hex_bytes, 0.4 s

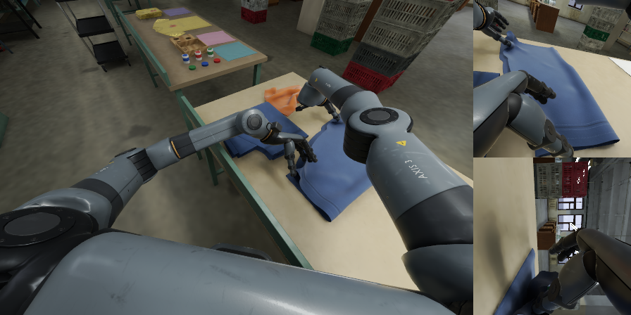R 468 454 571, 75 59 -30, 53 -26 81, 80, tips 17 0 125, 28 98 126, 6 97 127, -17 97 124. L 213 430 275, 43 62 -66, -80 -8 -59, 80, tips 17 2 125, 28 -93 127, 6 -96 127, -17 -96 124. Base. Head 10 55. Camera 1304, 0 82 57, 100 0 0

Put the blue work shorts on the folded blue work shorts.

7C27D67237F690682F0197F17F97FD7F77F37FA80083C7EF7FF8367F283D7FB7088207007D90007F67F28038067C37EF8007D67F87FD7DB7F48018007FB800800
